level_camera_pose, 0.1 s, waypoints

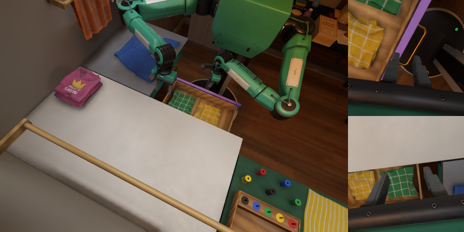R 11 723 557, 0 99 -12, -91 5 40, 60. L 300 842 720, -7 100 6, 13 -6 99, 24. Base. Camera 1664, 8 87 49, 100 -9 0
R503681389500599488409505540060 L575711430493600506513494599024 B500500500

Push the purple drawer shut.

R503681389500599489409505540060 L578712432490599509523493597024
